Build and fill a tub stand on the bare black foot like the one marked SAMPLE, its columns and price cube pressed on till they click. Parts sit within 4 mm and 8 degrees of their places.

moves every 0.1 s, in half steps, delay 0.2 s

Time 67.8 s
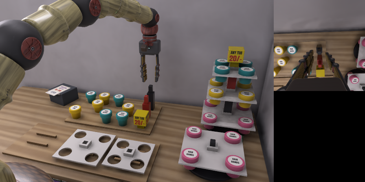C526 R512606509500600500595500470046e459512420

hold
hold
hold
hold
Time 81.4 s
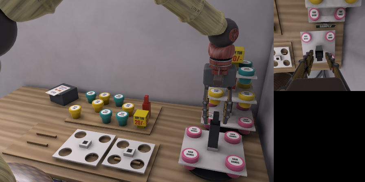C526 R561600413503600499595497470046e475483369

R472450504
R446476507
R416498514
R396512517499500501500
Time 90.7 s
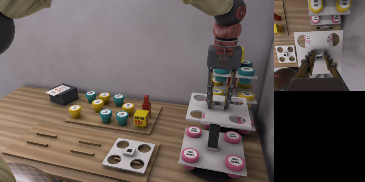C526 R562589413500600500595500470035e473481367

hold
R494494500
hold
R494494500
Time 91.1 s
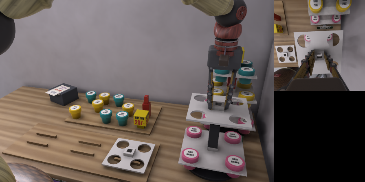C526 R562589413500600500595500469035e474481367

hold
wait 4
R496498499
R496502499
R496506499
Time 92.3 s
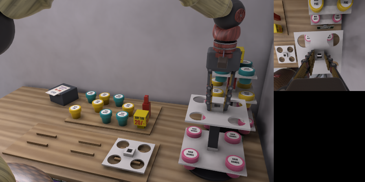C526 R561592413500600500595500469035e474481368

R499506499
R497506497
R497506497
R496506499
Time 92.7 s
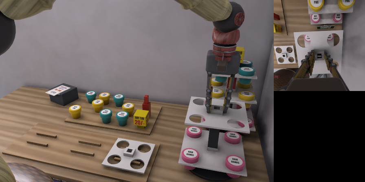C526 R561594413500600500595500469035e474482368

R496506499
R496506499
R497508500
R499508499
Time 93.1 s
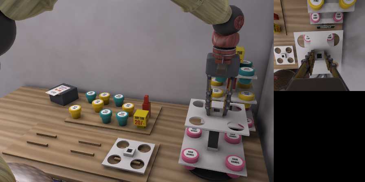C526 R561596413500600500595500469035e475483368

R499506499
R496506499
R496506499
R496506499
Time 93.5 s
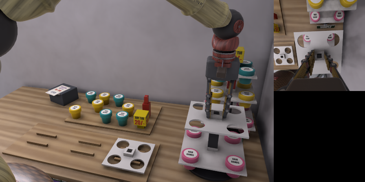C526 R562598413500600500595500469035e476484369

R499506499
R499506499
R497506500
R496504499
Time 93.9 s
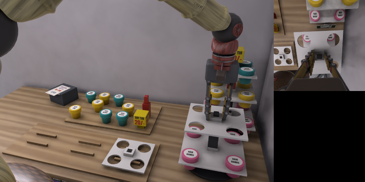C526 R561601413500600500595500469035e476485369

R496502499
hold
hold
R499498499500498500517
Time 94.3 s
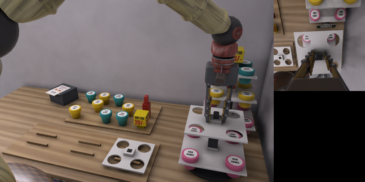C526 R561602413500600500595500469035e477485369

hold
hold
hold
R497496500
R496494499
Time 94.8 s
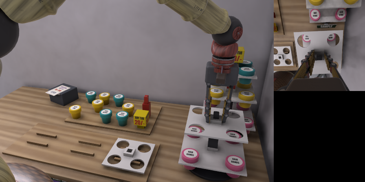C526 R561603413500600500595500470039e477486369

hold
hold
hold
R497480500
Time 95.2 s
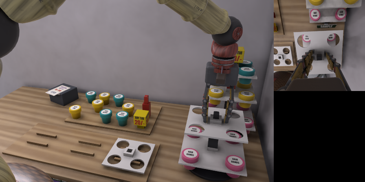C526 R561603413500600500595500470053e477485369

R497460500
R493436504
R482426510500500500516
R466434531
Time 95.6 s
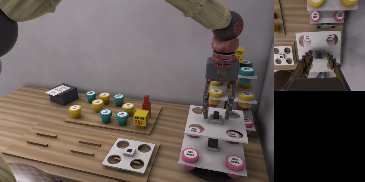C526 R561596413500600500595500470053e475483368

R449452551
R434480567
R426502576
R423518579
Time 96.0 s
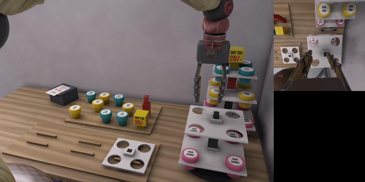C526 R552586423500600500595500470063e467478371

R424522577500502500500
R424524577
R423524576
R424524577
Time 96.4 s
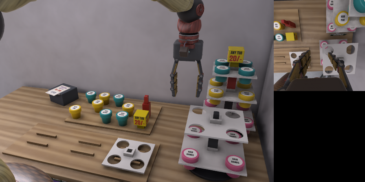C526 R536591440500600499595499469069e461478378

R424524577
R424526577
R424524577
R424526577
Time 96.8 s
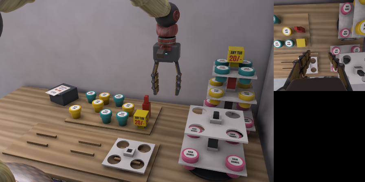C526 R521597456500600499595499469069e456480386

R426524576
R426524576
R426524576
R426530576
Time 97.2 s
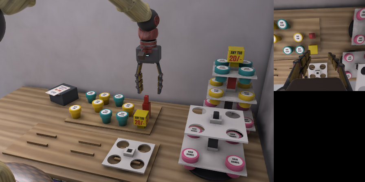C526 R505603473501600499595499469069e451483396

R429534576
R434546570
R441558560
R457564542
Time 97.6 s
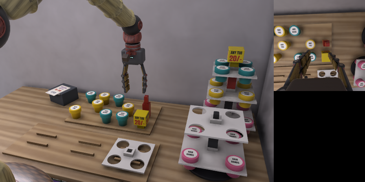C526 R490611489501600499595499469069e446490406

R477562525
R492548509
R497530500
R500512497
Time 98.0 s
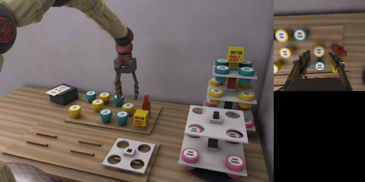C526 R483624495500600499595499469069e445498414

hold
hold
hold
hold
hold
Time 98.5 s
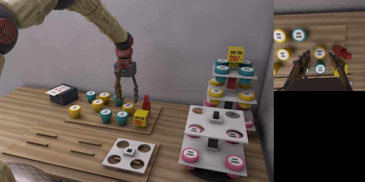C526 R483626495500600499595500469069e445499414

R504496496
hold
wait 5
R501508496
R500518497
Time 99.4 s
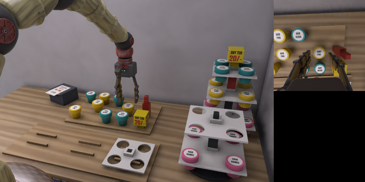C526 R484626495500600499595500469069e445499414

R500528497
R501526499
R500522497
R500512497501500501486
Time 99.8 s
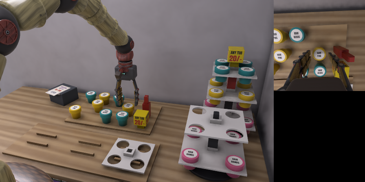C526 R484632495500600499595500469069e446502415

R500506497
hold
hold
hold
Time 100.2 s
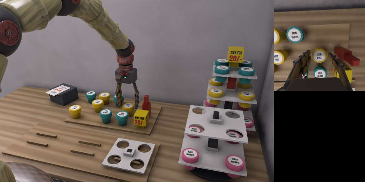C526 R484634495500600500595500469068e447503416

hold
hold
R501498496501500499496
hold
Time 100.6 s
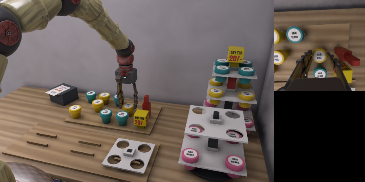C526 R484634495500600500595500469057e447503416

R501498496500500500500
hold
hold
R500480497
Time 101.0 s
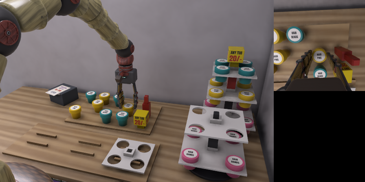C526 R484634495500600500595500469056e447503416

R501458496
R507424490
R514404480
R529396467
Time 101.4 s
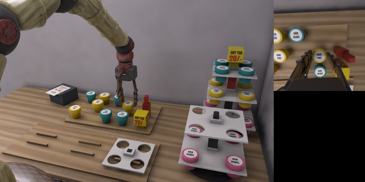C526 R484627495500600500595500469056e446499413

R541404448
R553420435
R563434425
R568448419
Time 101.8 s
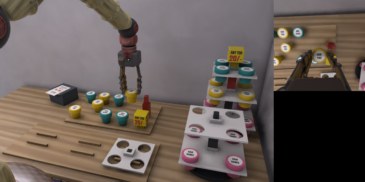C526 R492607485500600501595500469056e446487403

R570456417
R571460416
R571464413
R571464413
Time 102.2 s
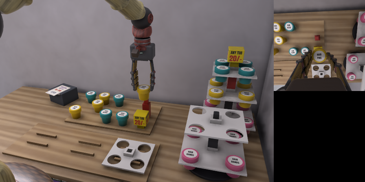C526 R507598469500600501595501469056e451480392

R571464413
R572464414
R570466414
R570468414
